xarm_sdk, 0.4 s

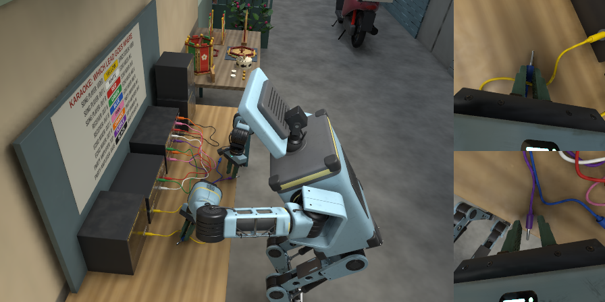R 372 -217 815, 13 12 -98, 68 -73 0, 30. L 524 173 798, 33 52 -79, 84 -54 0, 13. Base. Camera 312 1086 1934, 5 -80 -60, -99 -10 4
right.set_servo_cartesian([372.0, -216.9, 815.0, -179.8, -10.3, 42.8])
right.set_gripper_position(233)
left.set_servo_cartesian([523.9, 173.1, 798.1, -179.8, -37.8, 57.0])
left.set_gripper_position(97)
base.move(0.0, 0.0, 0.0)

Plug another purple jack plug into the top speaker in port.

right.set_servo_cartesian([372.0, -216.7, 792.8, -179.8, -10.4, 42.7])
left.set_gripper_position(3)
base.move(0.1, 0.0, 0.0)
